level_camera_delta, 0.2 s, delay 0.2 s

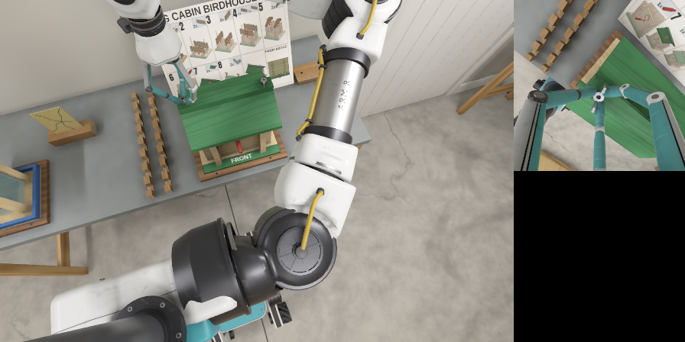R -199 538 404, -1 100 -1, 89 1 46, 11, tips 0 -12 200, 9 6 199, -11 7 199. Base. Camera 792, -3 93 36, 100 3 0

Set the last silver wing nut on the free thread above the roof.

R500505500500500500489t500511497i490493496m511490495 B500500500
